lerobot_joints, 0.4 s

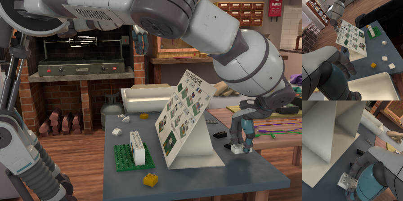R joints 99 67 -112 79 136 -51 -92, 640 -480 827, 1 -1 -100, 22 98 -1, 26, tips 22 36 152, 33 82 154, 9 81 154. L joints 80 68 -55 109 112 -78 -52, 581 297 1106, 0 0 -100, -1 100 0, 46, tips 21 -25 153, 33 -91 155, 9 -91 154. Torso joints 514. Base. Camera -4 -1130 1224, 40 88 -26, 91 -42 -2
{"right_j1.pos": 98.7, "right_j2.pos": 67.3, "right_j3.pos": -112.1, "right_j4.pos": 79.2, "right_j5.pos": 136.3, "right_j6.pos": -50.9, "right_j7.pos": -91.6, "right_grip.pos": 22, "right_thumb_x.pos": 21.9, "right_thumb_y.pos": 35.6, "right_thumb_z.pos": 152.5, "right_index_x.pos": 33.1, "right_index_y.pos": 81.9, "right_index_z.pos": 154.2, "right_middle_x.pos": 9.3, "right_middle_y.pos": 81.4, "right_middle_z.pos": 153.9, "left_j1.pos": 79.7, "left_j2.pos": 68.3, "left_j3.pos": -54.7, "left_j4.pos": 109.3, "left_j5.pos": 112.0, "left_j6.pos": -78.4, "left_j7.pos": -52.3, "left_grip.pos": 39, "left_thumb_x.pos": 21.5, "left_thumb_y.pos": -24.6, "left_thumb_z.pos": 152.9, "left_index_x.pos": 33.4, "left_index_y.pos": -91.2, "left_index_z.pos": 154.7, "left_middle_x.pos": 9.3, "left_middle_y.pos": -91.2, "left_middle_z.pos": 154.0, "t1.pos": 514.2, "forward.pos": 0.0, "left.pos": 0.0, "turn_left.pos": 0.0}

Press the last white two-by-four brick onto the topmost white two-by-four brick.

{"right_j1.pos": 99.9, "right_j2.pos": 74.3, "right_j3.pos": -112.9, "right_j4.pos": 82.9, "right_j5.pos": 134.3, "right_j6.pos": -62.7, "right_j7.pos": -106.3, "right_grip.pos": 9, "right_thumb_x.pos": 24.6, "right_thumb_y.pos": 60.2, "right_thumb_z.pos": 144.2, "right_index_x.pos": 31.4, "right_index_y.pos": 67.9, "right_index_z.pos": 150.1, "right_middle_x.pos": 8.5, "right_middle_y.pos": 67.6, "right_middle_z.pos": 148.7, "left_j1.pos": 79.9, "left_j2.pos": 68.4, "left_j3.pos": -54.6, "left_j4.pos": 109.4, "left_j5.pos": 112.0, "left_j6.pos": -78.4, "left_j7.pos": -52.2, "left_grip.pos": 39, "left_thumb_x.pos": 21.7, "left_thumb_y.pos": -24.7, "left_thumb_z.pos": 153.0, "left_index_x.pos": 33.4, "left_index_y.pos": -91.1, "left_index_z.pos": 154.7, "left_middle_x.pos": 9.3, "left_middle_y.pos": -91.0, "left_middle_z.pos": 154.0, "t1.pos": 513.3, "forward.pos": 0.0, "left.pos": 0.0, "turn_left.pos": 0.0}
